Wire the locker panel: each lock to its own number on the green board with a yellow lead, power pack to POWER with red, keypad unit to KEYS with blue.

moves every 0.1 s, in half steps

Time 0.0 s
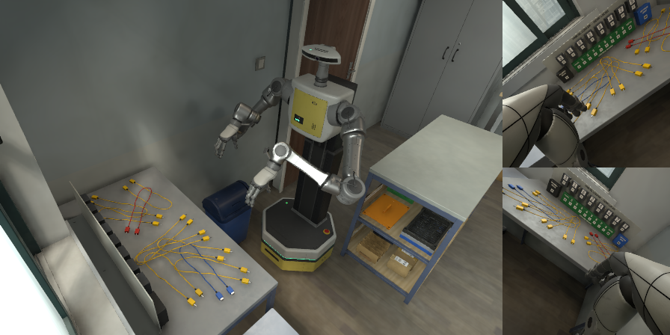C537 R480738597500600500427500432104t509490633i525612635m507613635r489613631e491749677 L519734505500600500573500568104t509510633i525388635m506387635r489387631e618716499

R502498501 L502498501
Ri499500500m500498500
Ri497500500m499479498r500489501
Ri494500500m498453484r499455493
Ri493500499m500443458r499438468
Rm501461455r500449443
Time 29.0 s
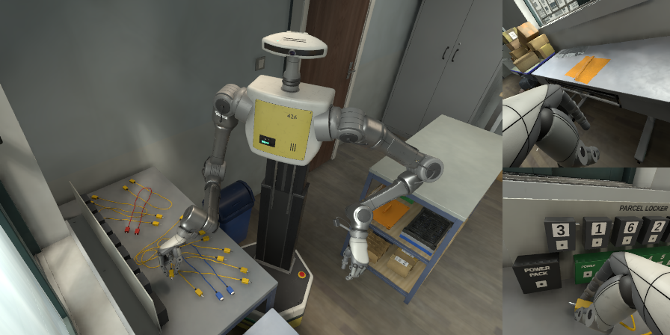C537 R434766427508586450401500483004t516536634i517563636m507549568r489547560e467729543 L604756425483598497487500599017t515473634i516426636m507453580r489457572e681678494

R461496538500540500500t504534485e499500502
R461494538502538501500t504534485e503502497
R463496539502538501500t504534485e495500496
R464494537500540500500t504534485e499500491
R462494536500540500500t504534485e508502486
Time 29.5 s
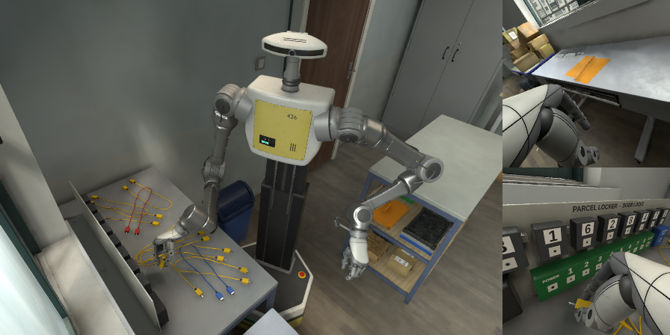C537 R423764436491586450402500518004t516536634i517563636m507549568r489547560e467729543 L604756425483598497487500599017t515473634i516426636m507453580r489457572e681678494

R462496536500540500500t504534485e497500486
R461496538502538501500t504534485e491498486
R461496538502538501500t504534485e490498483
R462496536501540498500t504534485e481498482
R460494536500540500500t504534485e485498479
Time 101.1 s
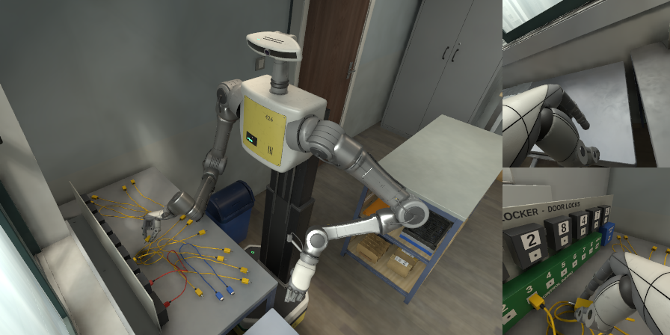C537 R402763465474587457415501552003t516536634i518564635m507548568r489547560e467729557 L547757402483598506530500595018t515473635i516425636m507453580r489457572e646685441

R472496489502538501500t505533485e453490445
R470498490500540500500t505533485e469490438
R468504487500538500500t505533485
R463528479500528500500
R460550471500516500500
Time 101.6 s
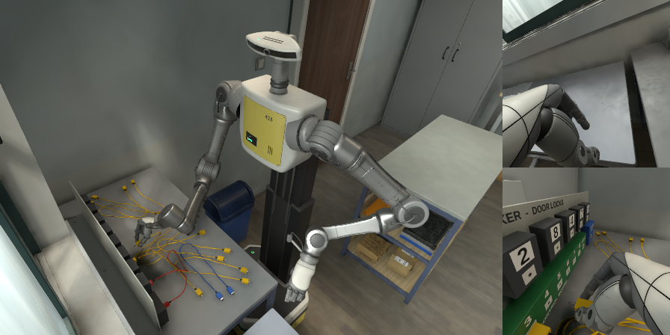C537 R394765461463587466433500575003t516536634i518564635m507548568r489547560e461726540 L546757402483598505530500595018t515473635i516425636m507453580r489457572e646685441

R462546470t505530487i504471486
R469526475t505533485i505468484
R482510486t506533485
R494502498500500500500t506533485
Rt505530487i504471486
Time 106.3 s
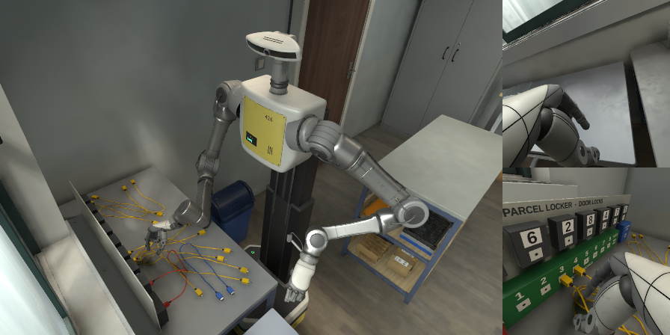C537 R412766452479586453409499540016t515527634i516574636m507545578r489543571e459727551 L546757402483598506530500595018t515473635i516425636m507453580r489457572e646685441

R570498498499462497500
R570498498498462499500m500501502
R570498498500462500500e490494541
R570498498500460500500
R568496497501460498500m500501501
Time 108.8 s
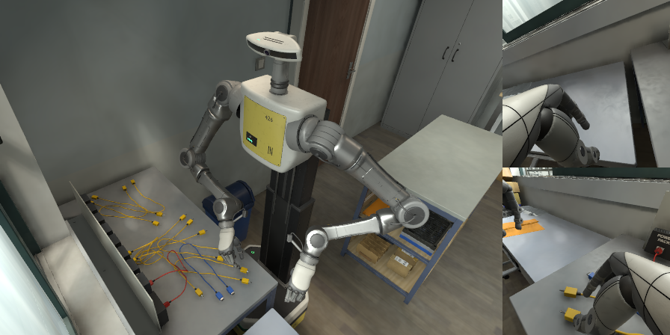C537 R501772445547587483465500406017t515527634i516575636m507547580r489543571e440719552 L546757402483598506530500595018t515473635i516425636m507453580r489457572e646685441

hold
R499500502
R499500502
hold
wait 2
R499498504
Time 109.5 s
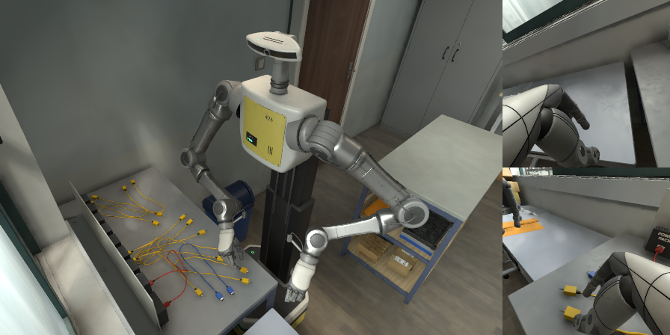C537 R501773445547586483465500406017t515527634i516575636m507547580r489543571e440719552 L546757402483598505530500595018t515473635i516425636m507453580r489457572e646685441

hold
hold
hold
R516520498t500501500i500498500
R528540494t500508498i501491498m500500499r500500499e538518491
R530546495499502502500t500501500i500498500m499500500r500500501e542520493
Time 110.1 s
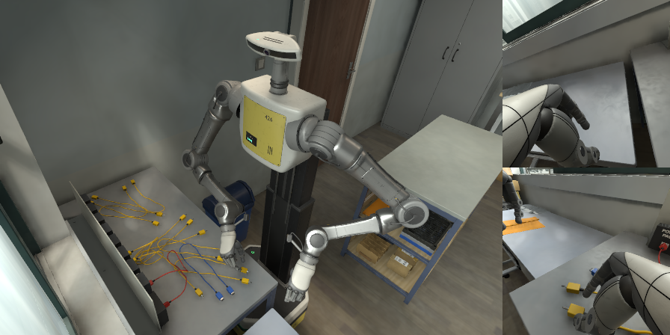C537 R502776444547586483465500406016t515528634i516573636m507547580r489543571e444721552 L546757402483598505530500595018t515473635i516425636m507453580r489457572e646685441

R519538497t500504499i500495499r500501500
R509522499t499497501i499503501m500500501r500500501
hold
R499500502
Ri500501500
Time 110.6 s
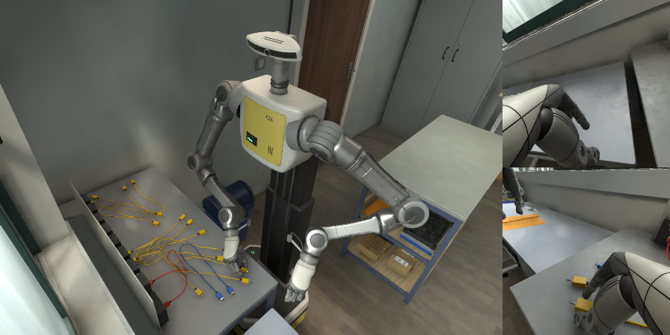C537 R506782443546587482464500407012t515531634i516572636m507547580r489543572e448723551 L546757402483598505530500595018t515473635i516425636m507453580r489457572e646685441

Rt500499501i500498500
Rt500503501i500494500
hold
Rt501504500i501494500
Rt501506500i501494500
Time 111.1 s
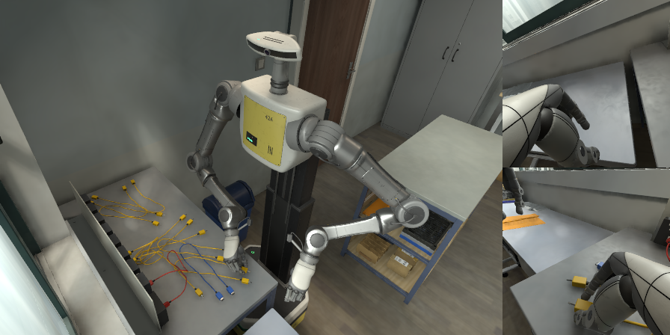C537 R506782443546587482464500407007t516533635i517565636m507547581r489543572e448723551 L546757402483598505530500595018t515473635i516425636m507453580r489457572e646685441

Ri501494500
Rt501507498i501493498m500500499r500500499
Rt502520493i503481492m500500497r500500497
Rt504532486i506471485m500500496
Rt504535484i506469484r500500497
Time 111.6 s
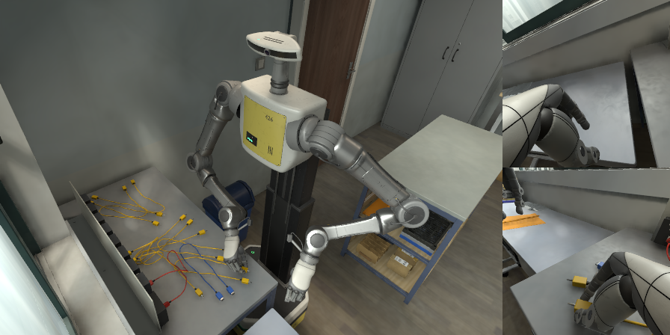C537 R506782443546587482464500407004t516534634i517562635m507547577r489543569e448723551 L547757402483598506530500595018t515473635i516425636m507453580r489457572e646685441

Rt504535484m500500497r500500497
Rt504534485i506469484m500500497r500500497
Rt504534485m500500497r500500497
Rt504534485m500500497r500501497
R499498502t504534485m500500497r500501497
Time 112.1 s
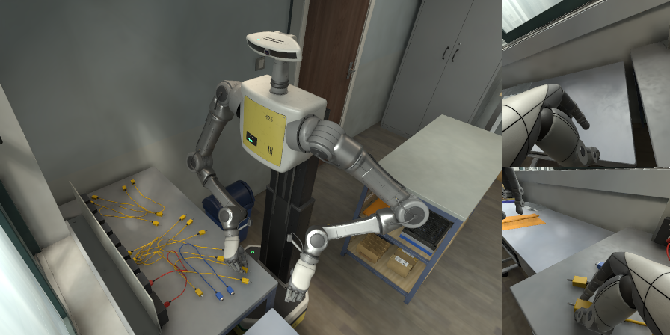C537 R506782443546587482464500407004t516535634i518562635m507547573r489544564e448723551 L546757402483598505530500595018t515473635i516425636m507453580r489457572e646685441

R502484505t504534485m500500497r500501497
R504466512498502499500t504531487i505471486m500500497r500501497
R491454533500510500500t502523492i503479491m500500497
R473454556503520499500t502517495i502485495m500501497r500501498e498496564
R458468574503530499500t502519494i503483494r500502499e509496590
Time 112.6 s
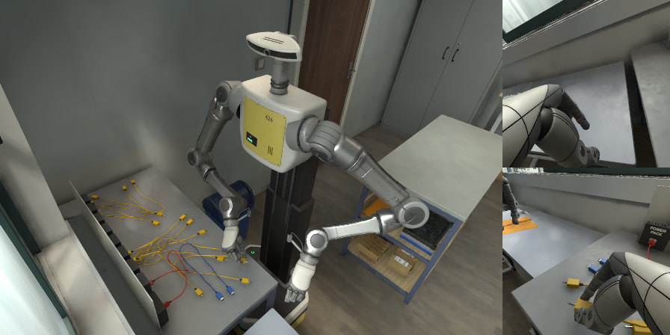C537 R502773451545587478455501411005t516535634i517563636m507548568r489546560e447723559 L546757402483598506530500595018t515473635i516425636m507453580r489457572e646685441

R444484581503536499500t503522493i504480492e521494603
R438494585503538497500t503525491i505476489e530490609
R438496585503538497500t503528489i504473487e533486606
R438496579503538499500t504531487i506470486e535484596
R437496572503540499500t504534485i506468484e534482582
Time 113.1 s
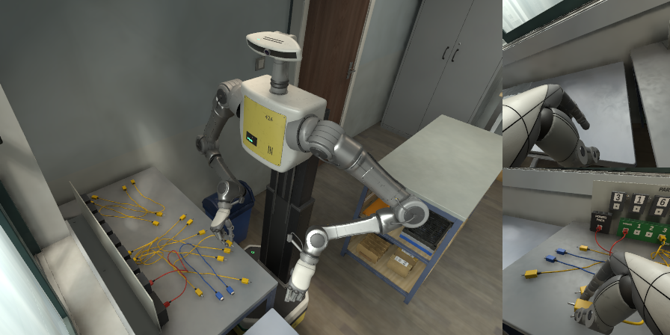C537 R486771471537587467428504431004t516535634i517563636m507548567r489547560e454719585 L546757402483598506530500595018t515473635i516425636m507453580r489457572e646685441

R440496553503540499500t504534485e534486561
R441494535503540499500t504534485e536494540
R442494516501540496500t504533485i506467483e534504518
R444494501501540496500t504533485e532512500
R445494487503540497500t504533485e533518481
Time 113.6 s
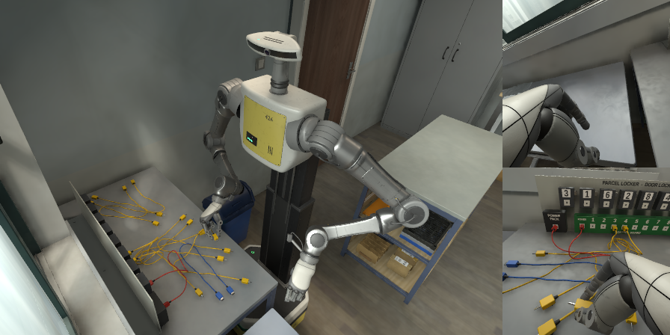C537 R471770476527586457409508460004t516536634i517563636m507548567r489547560e462718594 L546757402483598505530500595018t515473635i516425636m507453580r489457572e646685441

R445492476503540499500t504533485e533524466
R446492468501538498500t504533486
R446492463501538498500t504533486
R447492461501540496500t504533485
R449490460501540496500t504533485e528526431
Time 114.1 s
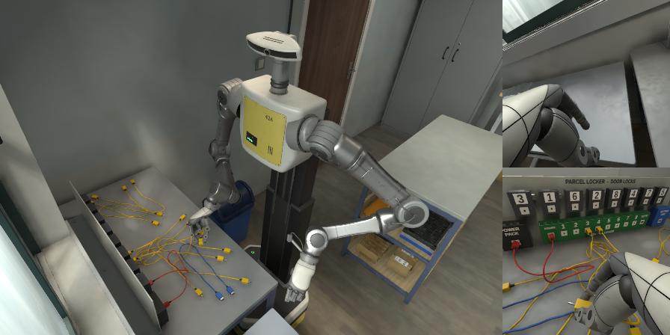C537 R456768467514586451401512494004t516535634i517563635m507548567r489547560e470725582 L546757402483598505530500595018t515473635i516425636m507453580r489457572e646685441

R449492460501538498500t504533485e520522428
R447492461501538498500t504533485e519520426
R447490461499540497500t504533485e520516422
R448490462499540497500t504533486e500510420
R448490462499538497500t504533486e469502421
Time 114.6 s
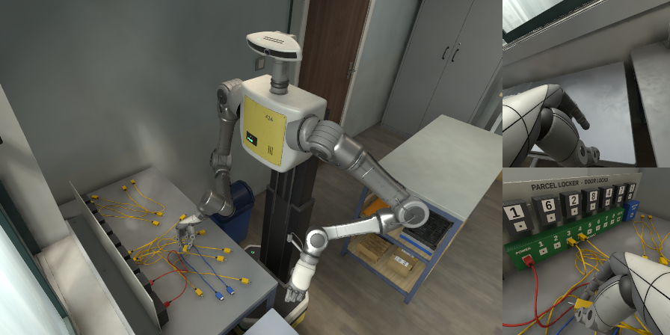C537 R443766457500586449404515525004t516536634i517563636m507548567r489547560e474729563 L547757402483598505530500595018t515473635i516425636m507453580r489457572e646685441

R447492461500538496500t504533485e454496421
R447490461499538497500t504533485e470496419
R447490460499538497500t504533485e492496417
R451490461499538497500t504533485e502494415
R449490460499538497500t504533486e502490415
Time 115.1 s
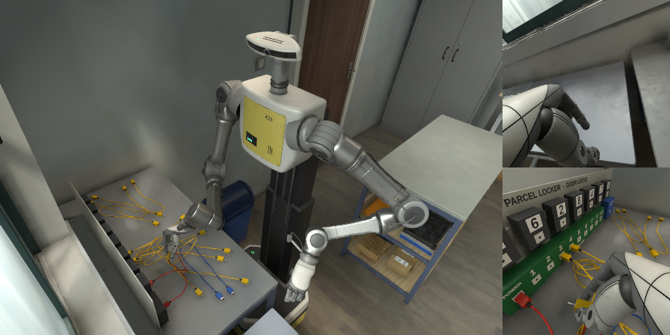C537 R428764445484586451421518558004t516536634i517563636m507548567r489547560e468728542 L546757402483598505530500595018t515473635i516425636m507453580r489457572e646685441

R447492460499538497500t504533486e498486413
R445500459497536497500t504533486e493480415
R447524460498526499500t504533486e488478428
R453548462500514500500t504533486e482478443
R461544469500506500500t504533485
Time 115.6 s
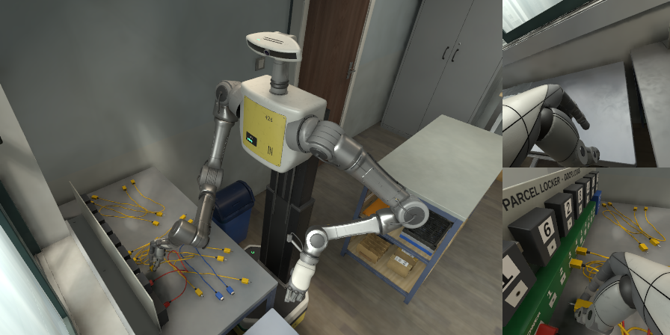C537 R414770434474586455437520575004t516535634i517563635m507548567r489547560e466724522 L546757402483598506530500595018t515473635i516425636m507453580r489457572e646685441

R468526477t504533485
R484510487t504533486
R494502498t504533486
Rt503530488i506470486
Rt502522492i504477490
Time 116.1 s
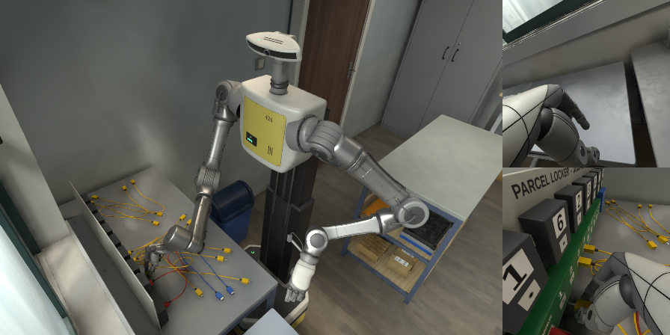C537 R410772431474586455437520575004t516535634i518563636m507548567r489547560e463721518 L546757402483598505530500595018t515473635i516425636m507453580r489457572e646685441

R499498502t501515495i503484494
R494498498501498498500t501515496
R490496494501498496500t501515495i497483493
R491496494t502517495i501484494e485492490
R495498496e483492495
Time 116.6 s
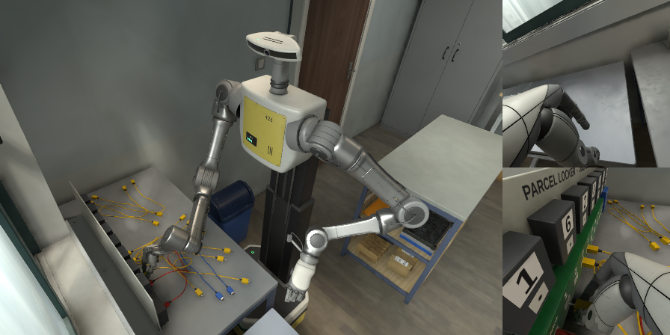C537 R409772430476586456437521575005t516534634i518563636m507548567r489547560e462720516 L546757402483598506530500595018t515473635i516425636m507453580r489457572e646685441

R496498499e482492497
R494498500e482494497
Rt502518494i502482493e488496497
Rt503522493i503479492
Rt503525491i503476490
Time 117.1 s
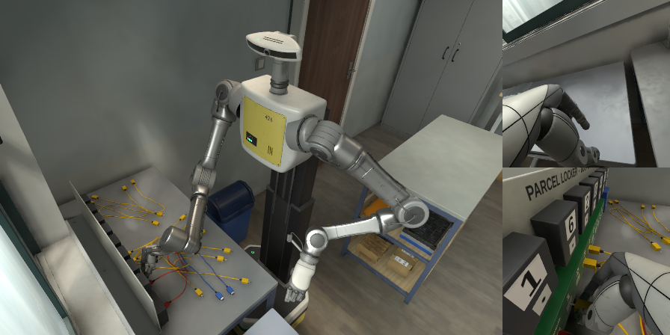C537 R408772429476586456437521575005t516535634i518563636m507548567r489547560e458719516 L546757402483598506530500595018t515473635i516425636m507453580r489457572e646685441

Rt503521493i503479492
Rt503522492i499474488
Rt504525490i496471485
Rt505527489
Rt505525490i505476489
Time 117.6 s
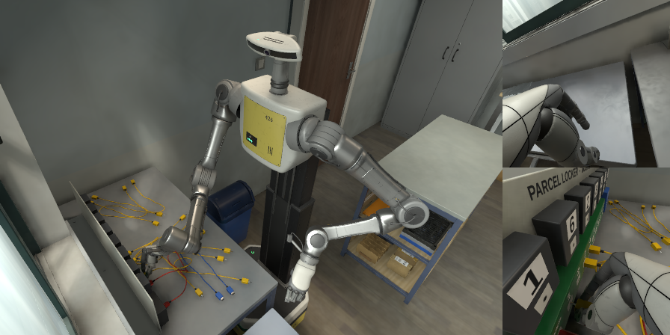C537 R408772429476586456437521575004t516535634i517563635m507548567r489547560e458719516 L547757402483598506530500595018t515473635i516425636m507453580r489457572e646685441

Rt504517495i502484494
Rt504517495i503485495
R497500501i503484494
R493500495t504518494
R488500491t504520494i502481493
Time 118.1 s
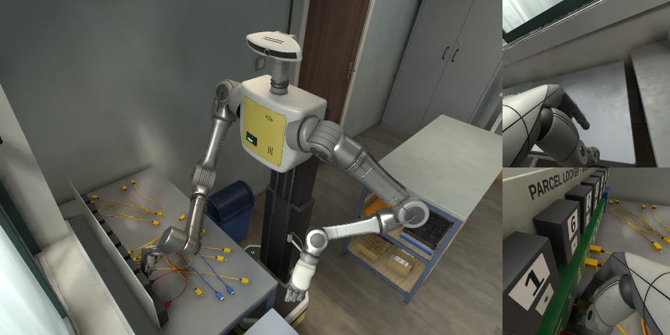C537 R408772428476586456437521575005t516534634i517563636m507548567r489547560e458719516 L547757402483598505530500595018t515473635i516425636m507453580r489457572e646685441

R485500490t505524492i504478491
R485500490t505527490i505475489
R484500487t505530488i503471486
R486500488t506533486i502468483
Rt507536483i507466481
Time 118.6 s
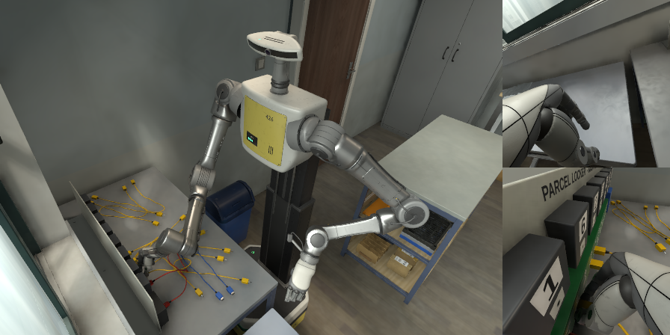C537 R406772427476586456437521575004t516535634i517562635m507548567r489547560e457717513 L547757402483598505530500595018t515473635i516425636m507453580r489457572e646685441

R493500495t507536483i507466482
R498498499t507536483
R499498502t506536484
R499498502
hold
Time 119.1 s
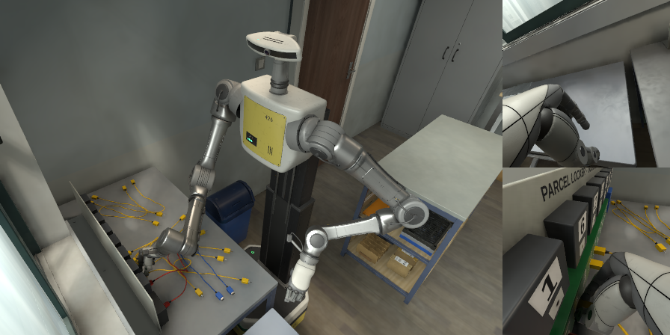C537 R406772427476586456437521574004t516535634i517562635m507548567r489547560e457718513 L546757402483598506530500595018t515473635i516425636m507453580r489457572e646685441

hold
R501498503t503519494i503482493
R503498503t500501500i500499500
Rt500499500i500501500
R504496506
R510474513502500501500t500500499i500500499
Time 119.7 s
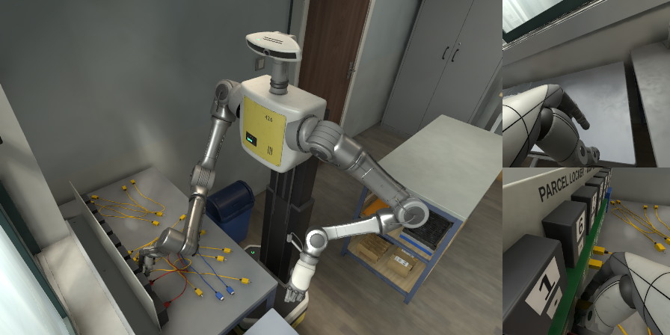C537 R406772427476586455437521575007t516533634i517565636m507548567r489547560e458718514 L546757402483598506530500595018t515473635i516425636m507453580r489457572e646685441

R520452519503496503500t500499499i500500499
R542456514502484505500t499496500i499504500m500500501e503514529
R560478507504470506500t499493500i499508500m500500502r500498505
R566492501505462504500i499508500m500499508r500497507
R568496497503460503500i500505500m500499505r500498508
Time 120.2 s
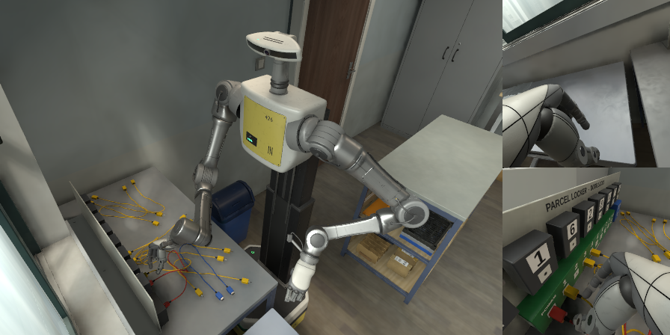C537 R418765429481587455423516562016t515527634i516572635m507548571r489545564e459722522 L546757402483598506530500595018t515473635i516425636m507453580r489457572e646685441

R568498497500460504500m500499507r500499506
R568498497500462504500t500500501m500500506r500499504e499510536
R568498497501462503500
R565498498501460503500t500501500r500500501
R565498498499460504500m499500501
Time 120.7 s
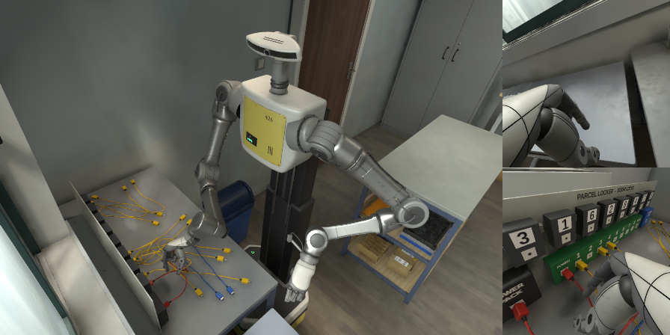C537 R436764428494587451406511532018t515527635i516574635m507547579r489543571e460725531 L546757402483598506530500595018t515473635i516425636m507453580r489457572e646685441

R568498497499460504500
R568498497499460504500e487500523
R568498497499460504500e484498519
R566498496499462504500e485498516
R566498496499462504500e486498514
